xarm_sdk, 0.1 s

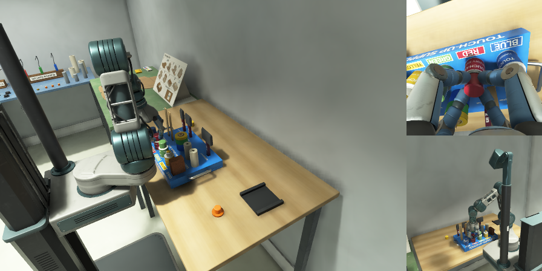R 333 168 107, 22 -9 -97, 84 52 14, 25, tips 0 -21 154, 21 0 154, 0 22 156, -23 0 156. Base. Camera 133 -776 676, 35 77 -53, 88 -46 -8
arm.set_servo_cartesian([333.4, 167.8, 106.5, 171.7, 10.6, 120.0])
arm.set_gripper_position(130)
arm.move_thumb(0.0, -21.1, 154.4)
arm.move_index(21.2, 0.0, 154.5)
arm.move_middle(0.0, 22.4, 156.0)
arm.move_ring(-22.6, 0.0, 156.3)
base.move(0.0, 0.0, 0.0)

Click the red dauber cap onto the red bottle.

arm.set_servo_cartesian([334.5, 167.8, 111.5, 171.8, 10.9, 120.0])
arm.set_gripper_position(51)
arm.move_thumb(0.0, 10.0, 134.3)
arm.move_index(-23.5, 0.0, 117.8)
arm.move_middle(0.0, -24.6, 116.9)
arm.move_ring(25.3, 0.0, 116.2)
